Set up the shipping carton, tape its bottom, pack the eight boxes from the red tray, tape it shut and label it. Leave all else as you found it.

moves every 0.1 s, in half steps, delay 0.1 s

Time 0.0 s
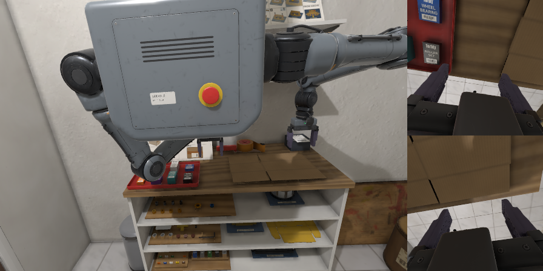C520 R605593456500600500600500498094e634497395 L501603467500600500600500498094e445577401

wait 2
Le488500511
Le481498519
Le481498519
hold
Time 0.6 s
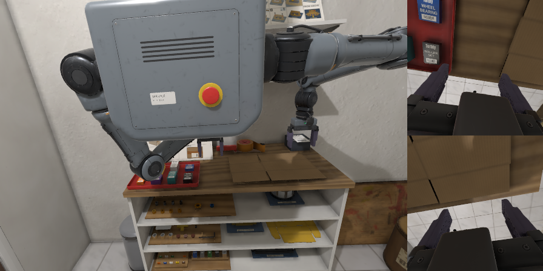C520 R605593456500600500600500498094e634497395 L501603467500600500600500498094e443577403

hold
hold
B499497500
B496490499
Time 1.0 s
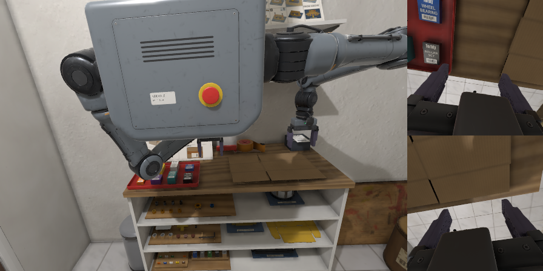C520 R605593456500600500600500498094e634497395 L501603467500600500600500498094e442577405

B491481498
B487471498
B484463498
B481456497
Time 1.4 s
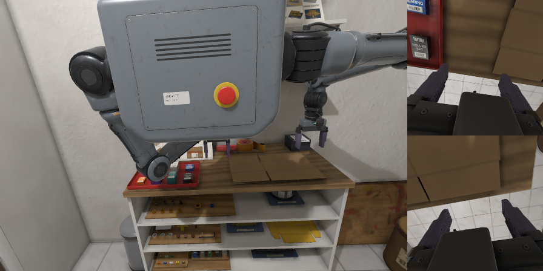C520 R615593451500600500600500497094e642497391 L511603462500600500600500497094e450577401

B479451496
B476446496
B475442496
B474439496
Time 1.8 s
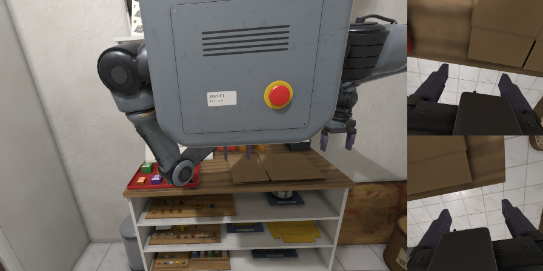C520 R639593440500600500600500496094e663497380 L535603451500600500600500496094e471577392

B473439495
B473440495
B474441496
B476444496
